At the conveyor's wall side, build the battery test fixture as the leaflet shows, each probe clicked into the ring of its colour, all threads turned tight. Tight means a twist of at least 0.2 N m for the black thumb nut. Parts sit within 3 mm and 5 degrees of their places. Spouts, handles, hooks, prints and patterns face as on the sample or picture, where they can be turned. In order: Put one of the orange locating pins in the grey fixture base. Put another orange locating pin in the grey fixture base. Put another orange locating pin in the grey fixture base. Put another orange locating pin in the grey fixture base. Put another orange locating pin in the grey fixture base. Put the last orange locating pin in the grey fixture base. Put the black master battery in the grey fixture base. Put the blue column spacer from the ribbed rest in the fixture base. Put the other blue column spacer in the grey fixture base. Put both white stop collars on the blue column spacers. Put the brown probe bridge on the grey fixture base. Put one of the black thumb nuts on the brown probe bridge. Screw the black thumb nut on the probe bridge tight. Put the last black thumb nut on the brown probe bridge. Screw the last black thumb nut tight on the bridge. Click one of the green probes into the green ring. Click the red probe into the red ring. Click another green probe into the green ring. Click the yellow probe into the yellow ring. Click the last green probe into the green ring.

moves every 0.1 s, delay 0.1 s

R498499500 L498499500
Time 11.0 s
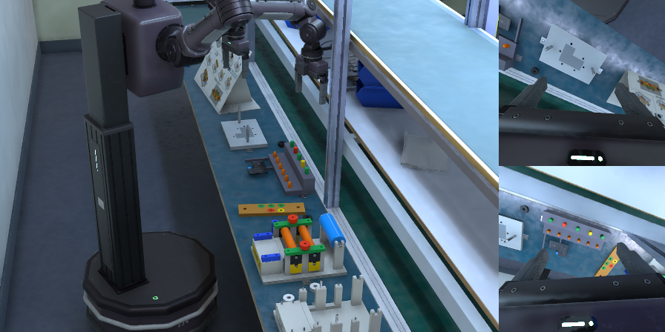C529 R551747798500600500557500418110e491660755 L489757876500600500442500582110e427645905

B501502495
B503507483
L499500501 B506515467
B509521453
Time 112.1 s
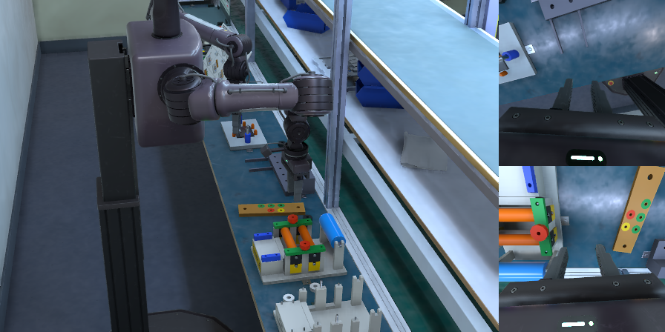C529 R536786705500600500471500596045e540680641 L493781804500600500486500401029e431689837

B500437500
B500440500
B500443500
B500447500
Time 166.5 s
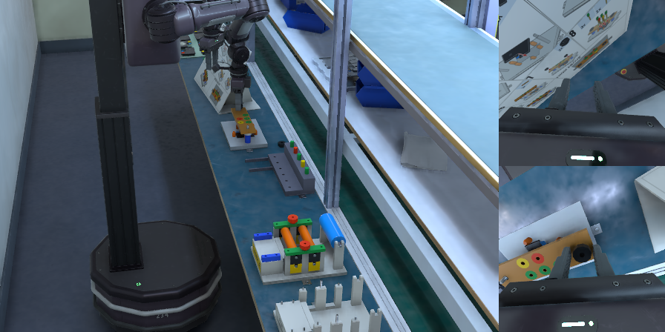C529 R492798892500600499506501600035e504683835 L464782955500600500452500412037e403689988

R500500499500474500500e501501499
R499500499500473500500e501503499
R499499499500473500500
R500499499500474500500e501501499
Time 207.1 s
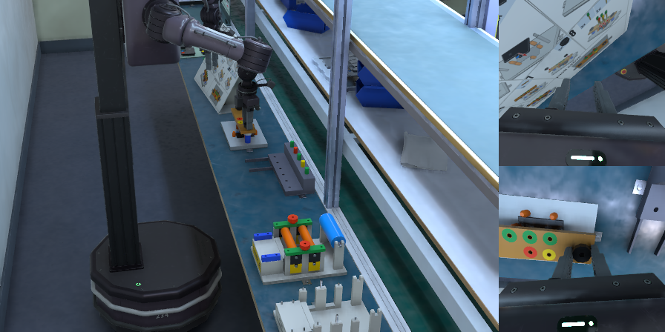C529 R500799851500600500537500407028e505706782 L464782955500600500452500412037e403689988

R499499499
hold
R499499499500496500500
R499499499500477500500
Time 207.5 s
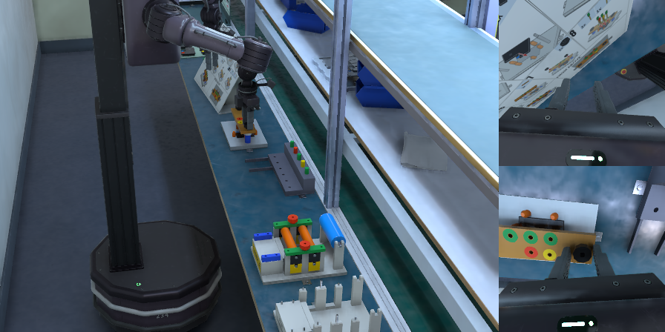C529 R500799852500600500538500408035e506706782 L464782955500600500452500412037e403689988

R499500499500458500500
R499500499500449500500e504489504
R499499499501447500500
R500499499500447500500
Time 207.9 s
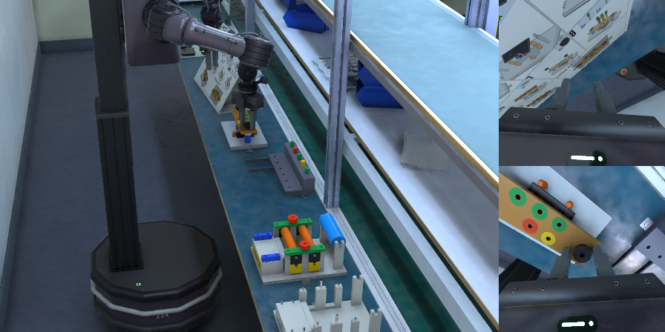C529 R500799852500600500585500448035e507703783 L464782955500600500452500412037e403689988

R499500499500447500500e504488506
R499500499500447500500
R500499499500447500500
R499499499500447500500e503488506
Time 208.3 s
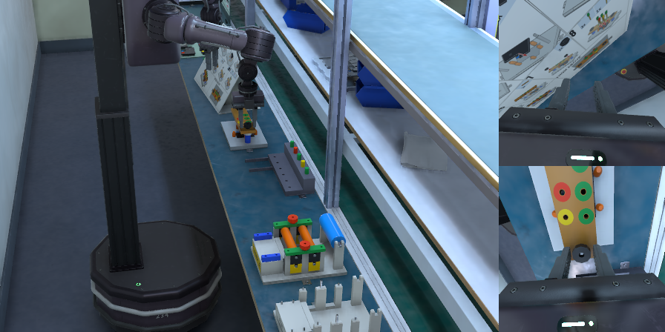C529 R501799852500600500597500525035e508698785 L464782955500600500452500412037e403689988

R499499499500447500500
R499499499501447500500
R499500499500447500500e503487506
R499500499500447500500
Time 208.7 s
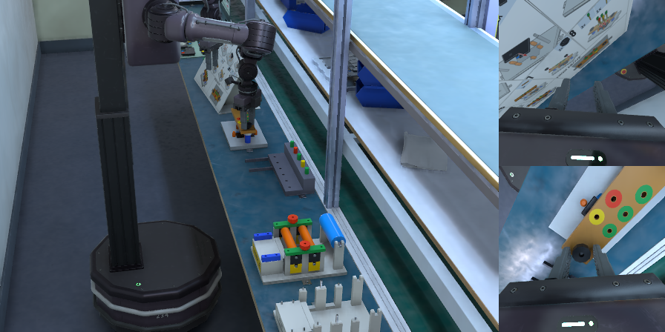C529 R500799852500600500549500587035e509693787 L464782955500600500452500412037e403689988

R500499499500447500500
R500499499500447500500e502486509
R499499499501447500500
R499499499501447500500e501492506
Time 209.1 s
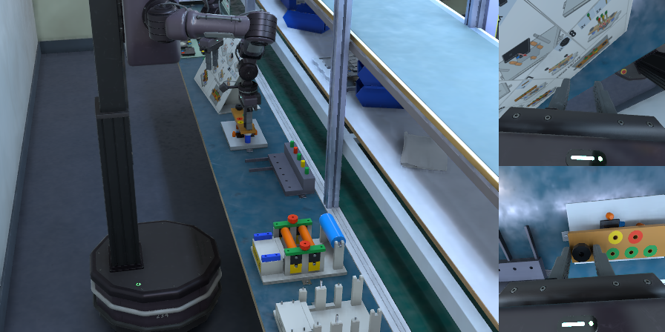C529 R501798852500600500470500595035e510687791 L464782955500600500452500412037e403689988

R499500499500447500500e501496505
R499500499500447500500e500500501 Le501502500
R499500499500447500500e500501500
R499499498500447500500e500502500
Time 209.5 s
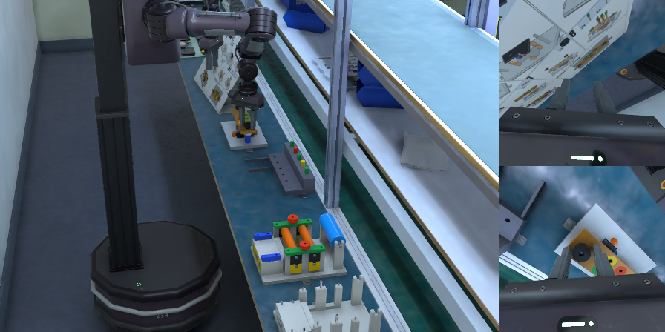C529 R500799852500600500410500544035e510685793 L464782955500600500452500412037e403688988

R500498499500447500500e500500499
R500500499500447500500
R500500499501447500500e500498501
R499499499501447500500e500499500
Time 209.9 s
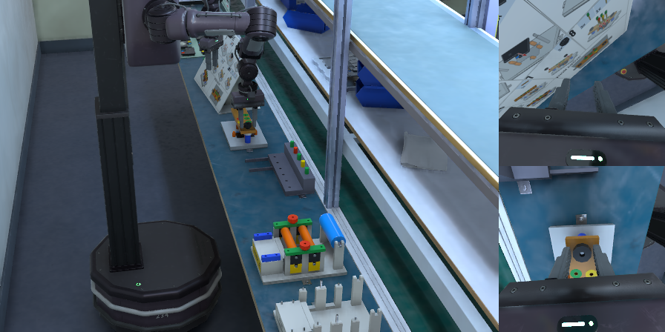C529 R501798852500600500406500466035e510684793 L464782955500600500452500412037e403690988

R499500499500447500489e500503499
R499500499500447500500
R499500499500451500500
R500498500500469500500
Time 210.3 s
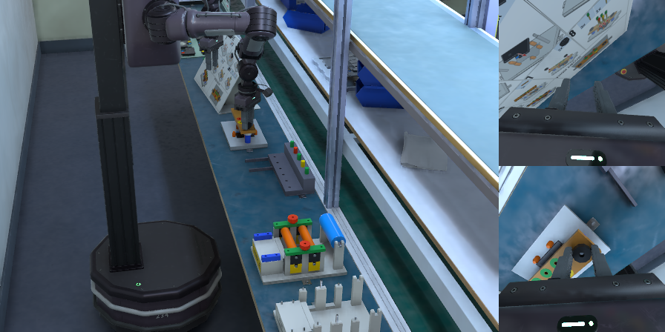C529 R500799851500600500459500409028e510684793 L464782955500600500452500412037e403690988

R500498499500493500500
R500498499500520499500
R500498499500541499500
R499498499500550500500
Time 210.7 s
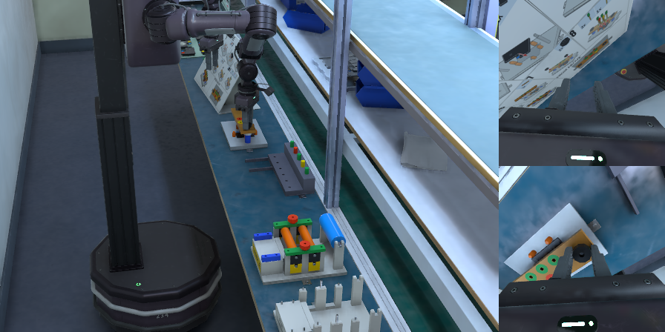C529 R500799851500600500455500411028e510683794 L464782955500600500452500412037e403690988

R499498500500551500500
R499498500500551500500
R499498499501551500500
R499498499501551500500e498509493
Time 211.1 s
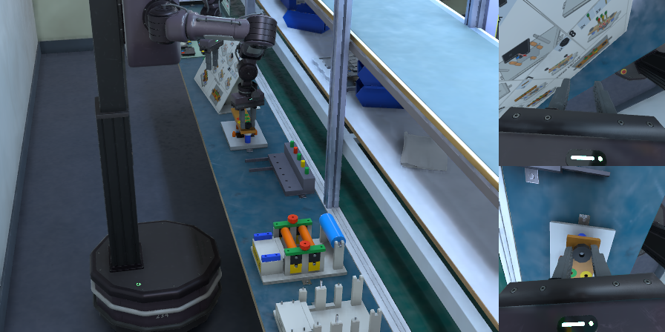C529 R500799851500600500405500468028e510689790 L464782954500600500452500412037e403690988

R499498499500551500500
R499498499500551500500
R499498499500551500500
R499498499500551500500
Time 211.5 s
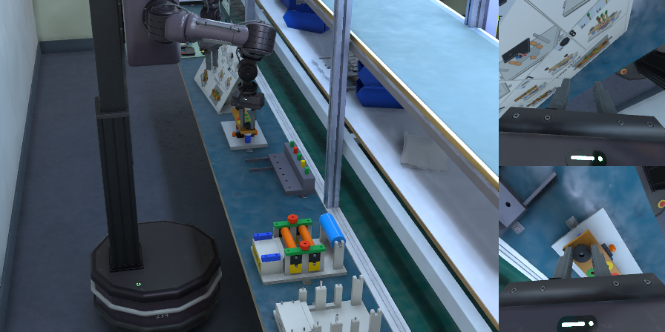C529 R500799851500600500410500543028e509694787 L464782955500600500452500412037e403689988

R499498499500551500500
R499498500500551500500
R499498500500551500500e498508497
R499498500500551500500
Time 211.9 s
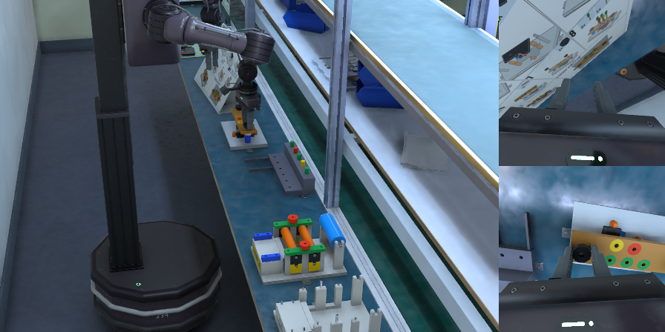C529 R500799851500600500466500594028e507700784 L464782954500600500452500412037e403689988

R499498499500551500500
R499498499500552500500e499503500
R499498499500551500500e501497502
R499498500500551500500
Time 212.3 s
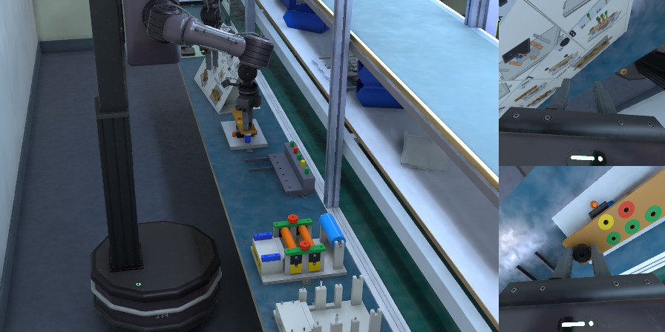C529 R500799851500600500543500591028e506703783 L464782955500600500452500412037e403689988

R499498500500551500500e501498502
R499498500500551500500e502495502
R499498500500551500500
R499498500500552500500e501498501
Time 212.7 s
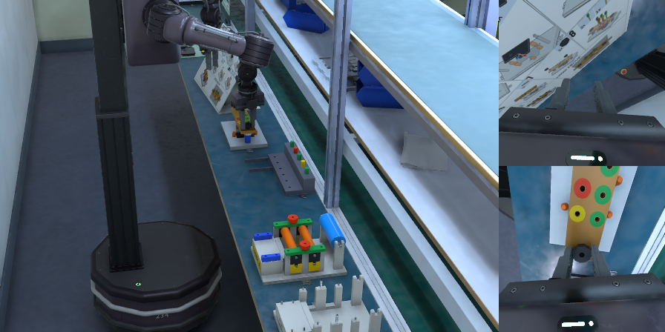C529 R500799851500600500594500535028e507702784 L464782954500600500452500412037e403689988

R499498500500552500500
R499498500500551500500e500501500
R499498500500551500500e501498501
R499498500500551500500
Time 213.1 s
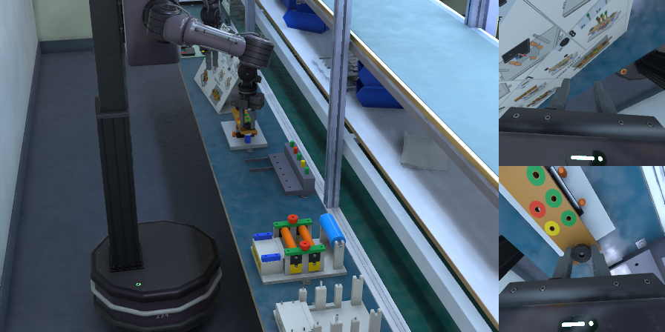C529 R500799851500600500591500459028e507703783 L464782954500600500452500412037e403689988

R499498500500551500500e498507498
R500497500501551500500
R500497500501548500500
R500497500500530500500
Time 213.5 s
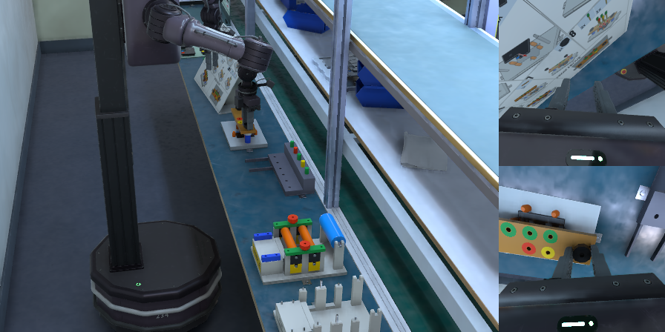C529 R500799851500600500537500407028e506706783 L464782955500600500452500412037e403689988

hold
hold
hold
R500497500501500499510
R500497500500500499507e502495501
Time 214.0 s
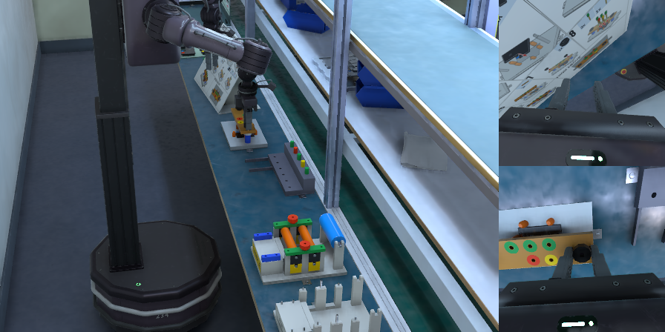C529 R500799851500600500520500402028e505707782 L464782954500600500452500412037e403689988

R500497499500500500500
hold
R498500498
hold
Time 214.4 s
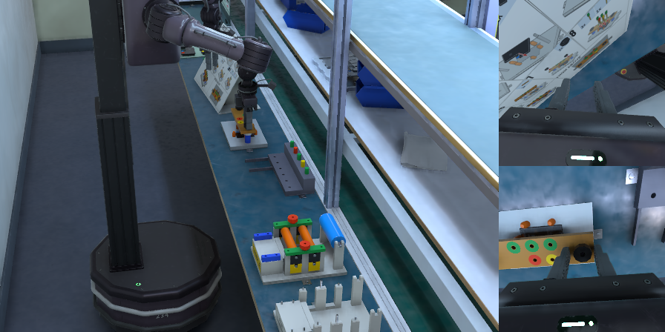C529 R500798852500600500520500402038e505706782 L464782955500600500452500412037e403689988

R499500498500488500500
R500500499500468500500
R499500499500454500500
R499499499500450500500e504489504
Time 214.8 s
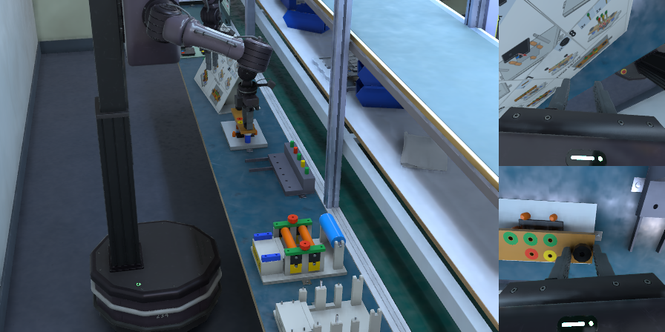C529 R500799852500600500542500409035e506705783 L464782955500600500452500412037e403689988

R499499499500449500500
R499499499500449500500
R499499499500449500500e503490505
R499500499500449500500
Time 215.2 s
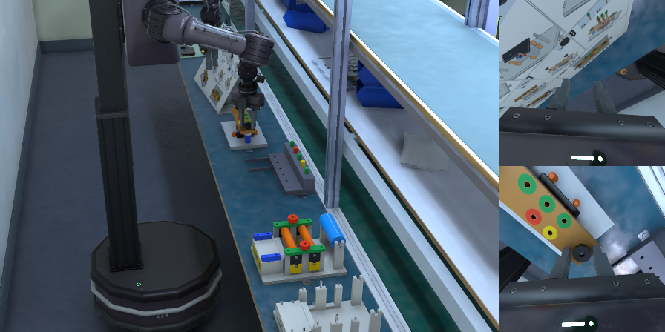C529 R500798852500600500593500464035e507701784 L464782955500600500452500412037e403689988

R500500499500449500500e504486506
R499499499500449500500
R499499499500449500500
R499499499500449500500
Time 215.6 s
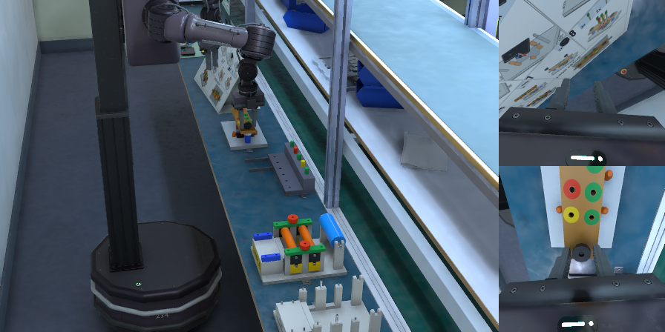C529 R500799852500600500592500540035e509696787 L464782955500600500452500412037e403689988

R500499499500449500500e503487505
R499499499501449500500
R499500499500449500500
R499500499500449500500e503487509
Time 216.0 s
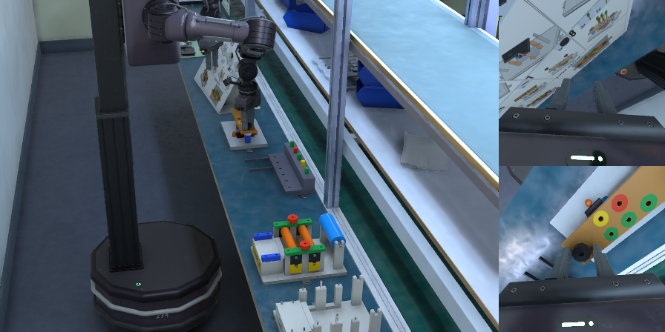C529 R500798852500600500538500593035e509691789 L464782955500600500452500412037e403689988

R500499499500449500500
R500499499500449500500
R499500499500449500500e501494505
R499499499501449500500 Le501500500
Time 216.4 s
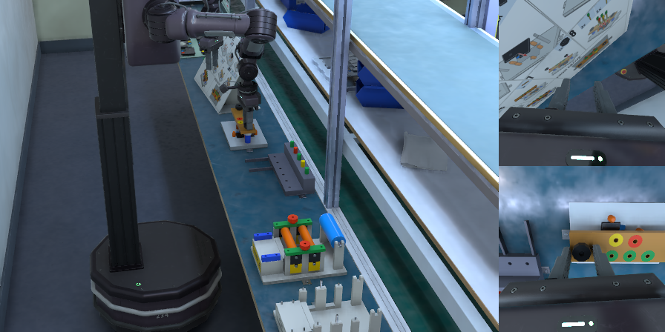C529 R501799852500600499462501592035e510685793 L464782955500600500452500412037e403689988

R499500498501449500500e500502500
R499500499500449500500
R500498500500449500500e500502499
R500499499500449500500
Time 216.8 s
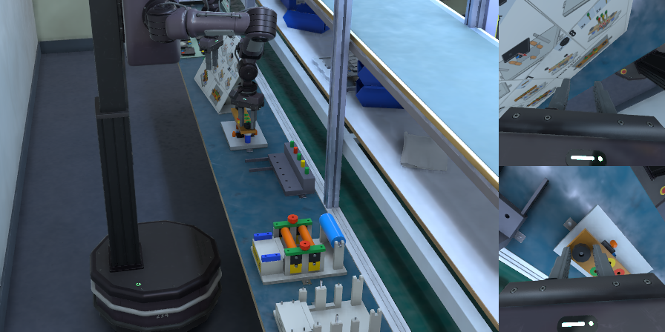C529 R500799852500600500408500539035e510684793 L464782954500600500452500412037e403689988

R499500498500449500500e500503499
R499499499500449500500
R499500499500449500500e500500500
R500499499500449500500e500501500 Le502499500
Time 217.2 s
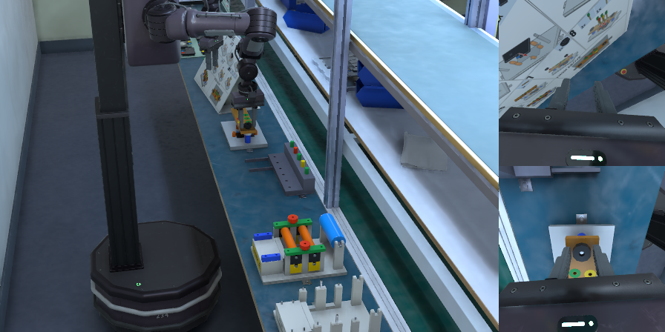C529 R500799851500600500407500463035e510684793 L464782955500600500452500412037e403689988

R499499499500449500490
R499500499500449500500
R499501499500461500500
R500499499500482500500
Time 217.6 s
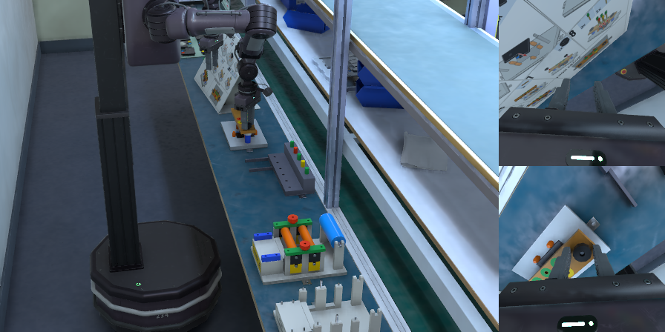C529 R500799851500600500460500409035e510682795 L464782954500600500452500412037e403689988

R499499499500507500500
R499499500501532500500
R499499500501547500500
R499499500501552500496
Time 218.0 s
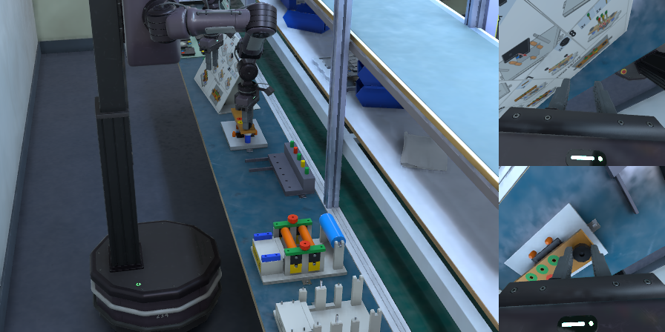C529 R500799851500600500454500411028e510683794 L464782955500600500452500412037e403689988

R499499500501552500500
R499499500500552499500
R499499500500552499500
R499499500501552499500e498511494
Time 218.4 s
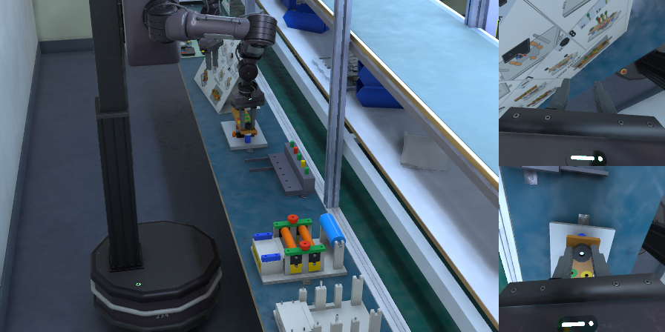C529 R500799851500600499405500470028e510689790 L464782954500600500452500412037e403689988

R499499500501552499500
R499499500501552499500
R499499500500551499500
R499499500500551500500
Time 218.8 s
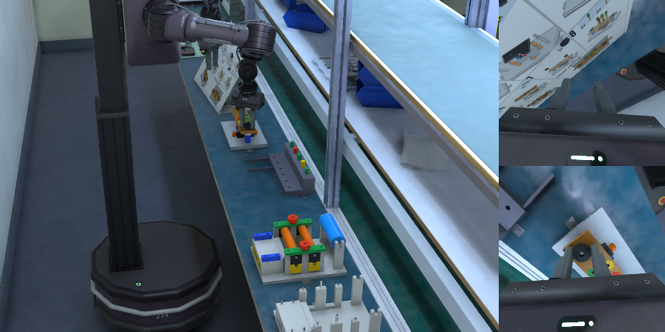C529 R500799851500600500412500547028e509695787 L464782955500600500452500412037e403689988

R499499500500552500500e498510496
R499499499500552500500
R499499499500552500500
R499499500500552500500
